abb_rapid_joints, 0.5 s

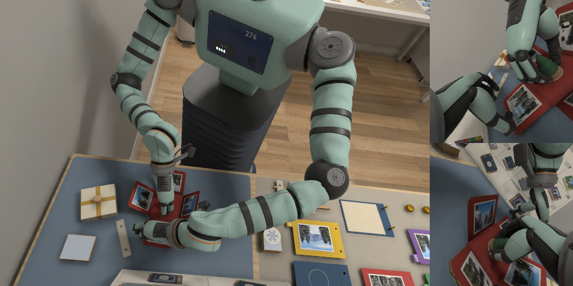R joints 45 17 -48 96 48 -86 55, 481 37 818, 0 0 -100, 82 57 0, 21, tips 13 20 104, 18 54 105, 3 55 105. L joints 64 38 -64 72 108 -46 -27, 576 60 825, 5 -13 -99, -37 92 -14, 33, tips 13 -8 92, 13 -71 92, 5 -37 62. Torso joints 245. Base. Camera 719 220 1528, -56 -20 -80, -49 86 13
T_ROB_R: MoveAbsJ [45.5,16.7,-47.7,96.0,47.8,-86.0,54.5], vmax, fine, tool0;
T_ROB_R: g_MoveTo 21.1;
T_ROB_R: Set_thumb [13.1,20.5,104.5];
T_ROB_R: Set_index [18.1,53.7,105.0];
T_ROB_R: Set_middle [2.9,54.6,105.4];
T_ROB_L: MoveAbsJ [64.2,38.3,-64.3,71.5,108.4,-46.1,-26.6], vmax, fine, tool0;
T_ROB_L: g_MoveTo 32.8;
T_ROB_L: Set_thumb [12.9,-8.3,92.1];
T_ROB_L: Set_index [13.1,-70.5,92.2];
T_ROB_L: Set_middle [5.0,-36.9,62.3];
Set_torso [245.1];
Set_base [0.0,0.0,0.0];

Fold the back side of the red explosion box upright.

T_ROB_R: MoveAbsJ [45.4,16.8,-47.8,95.9,47.6,-85.9,54.5], vmax, fine, tool0;
T_ROB_R: g_MoveTo 25.2;
T_ROB_R: Set_thumb [13.1,17.8,104.8];
T_ROB_R: Set_index [18.1,56.1,105.3];
T_ROB_R: Set_middle [2.9,57.0,105.7];
T_ROB_L: MoveAbsJ [64.2,38.2,-64.2,71.3,108.7,-46.3,-26.9], vmax, fine, tool0;
T_ROB_L: g_MoveTo 33.3;
T_ROB_L: Set_thumb [12.9,-8.2,92.1];
T_ROB_L: Set_middle [5.7,-36.9,62.2];
